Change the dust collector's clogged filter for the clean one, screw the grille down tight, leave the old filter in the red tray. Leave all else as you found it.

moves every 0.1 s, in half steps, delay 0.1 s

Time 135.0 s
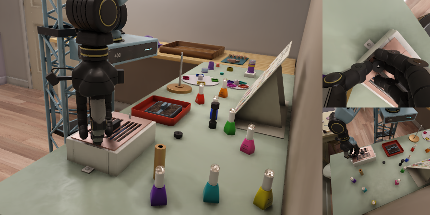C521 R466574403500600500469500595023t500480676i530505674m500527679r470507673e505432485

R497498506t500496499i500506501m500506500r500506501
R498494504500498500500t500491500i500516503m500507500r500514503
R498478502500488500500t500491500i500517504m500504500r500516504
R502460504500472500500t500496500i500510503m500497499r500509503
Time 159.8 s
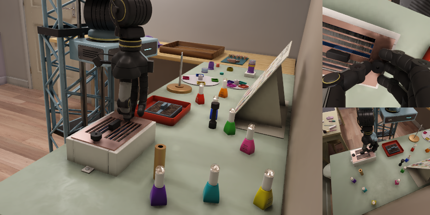C521 R481574440502600503534496594022t500481674i530511674m500526678r470511674e435411487

R496500502500610500500i500498500m500479494r500498500
R496500503500608500500t500518493i500498500r500498500
R498500504500606500500m500477493
R499500506500606500500
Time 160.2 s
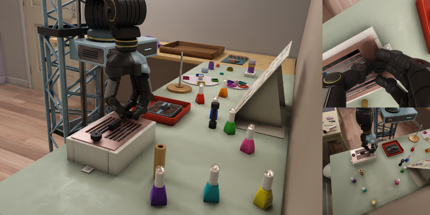C521 R481574440504600502592495540021t500482674i530509674m500527679r470509674e443408492

R499500506500604500500
R501500506500600502500i500499500m500475493r500499500
R502500504500600502500
R503500504500600500500
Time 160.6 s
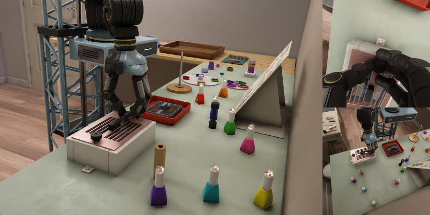C521 R480574441505600498593495465021t500482674i530508674m500527679r470508674e453405497

R503500504500598500500
R504500502502598500500t500518492i500499499m500474491r500499499
R506500503502600502500
R506500501502600502500
